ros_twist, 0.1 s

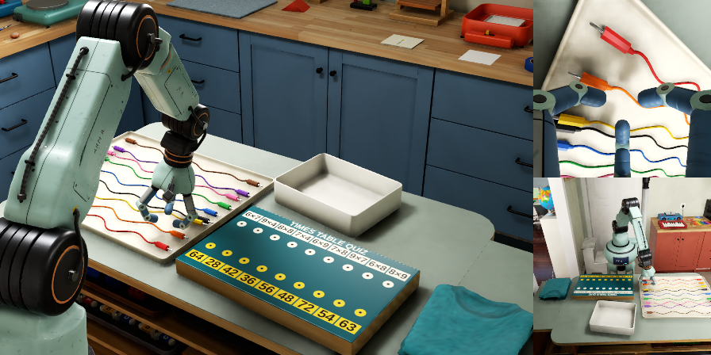R 444 206 835, -15 20 -97, -3 98 20, 38, tips 0 -27 133, 23 14 132, -23 14 132. Base. Camera -496 -724 1669, 71 50 -49, 57 -82 -2

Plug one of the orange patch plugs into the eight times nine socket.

twist: {linear: {x: -0.056, y: -0.007, z: -0.032}, angular: {x: 0.04, y: 0.00, z: 0.00}}
gripper: {position: 0.038}
thumb: {thumb_x: 0.000, thumb_y: 0.000, thumb_z: 0.000}
index: {index_x: 0.000, index_y: 0.000, index_z: 0.000}
middle: {middle_x: 0.000, middle_y: 0.000, middle_z: 0.000}
cmd_vel: {linear: {x: 0.000, y: 0.000}, angular: {z: 0.00}}
